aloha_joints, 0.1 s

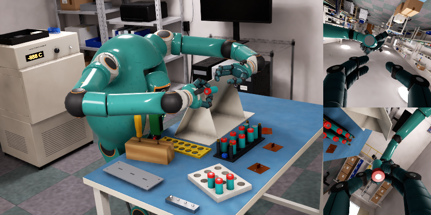R joints 53 83 -42 101 -13 55 59, 456 -179 309, 8 98 -17, -56 18 80, 16, tips 0 -17 145, 12 15 146, -12 17 147. L joints 84 42 -64 79 -10 48 17, 493 -104 340, -19 -98 0, 95 -19 -25, 33, tips 0 25 145, 12 -24 147, -12 -25 147. Torso joints 473. Base. Camera 1053 -1454 793, -50 79 -35, 86 50 -8
[1.459, 0.728, -1.117, 1.387, -0.179, 0.831, 0.289, 0.26, 0.000, 0.025, 0.145, 0.012, -0.024, 0.147, -0.012, -0.025, 0.147, 0.925, 1.444, -0.736, 1.766, -0.222, 0.959, 1.029, 0.13, 0.000, -0.017, 0.145, 0.012, 0.015, 0.146, -0.012, 0.017, 0.147, 0.473, 0.000, 0.000, 0.000]

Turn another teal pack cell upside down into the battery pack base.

[1.462, 0.730, -1.116, 1.391, -0.180, 0.828, 0.290, 0.26, 0.000, 0.025, 0.145, 0.012, -0.024, 0.147, -0.012, -0.024, 0.146, 0.889, 1.460, -0.725, 1.774, -0.061, 0.895, 0.914, 0.01, 0.000, 0.000, 0.138, 0.012, 0.003, 0.142, -0.012, 0.004, 0.142, 0.472, 0.000, 0.000, 0.000]
